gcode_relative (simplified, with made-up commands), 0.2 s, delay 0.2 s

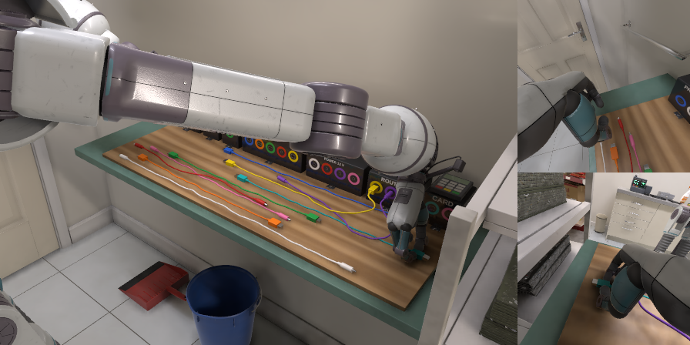R 651 -579 10, -4 -33 -94, -100 9 1, 2, tips 25 42 132, 27 74 134, 9 55 79. L 558 331 149, 28 4 -96, 9 -100 -2, 11, tips 24 -36 133, 26 -81 135, 8 -54 93. Base. Camera -223 -839 730, 66 55 -51, 64 -77 0

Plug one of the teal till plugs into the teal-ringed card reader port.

T1 G91 G1 X0.1 Y0.5 Z8.9 A0.2 B0.0 C6.6 S0.0
T2 G91 G1 X0.0 Y0.0 Z0.0 A0.0 B0.0 C0.0 S11.0
